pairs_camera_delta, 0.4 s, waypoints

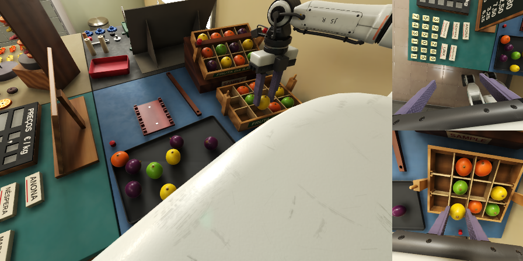R 232 -105 624, 6 73 68, 94 -27 21, 44. L -381 163 172, 0 61 79, 74 -53 41, 128. Base. Head -42 52. Camera 515, 0 -62 -79

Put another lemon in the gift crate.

R: position x=-1 y=+14 z=+18 grip=-2 | head pan=+0.1 tilt=+0.0
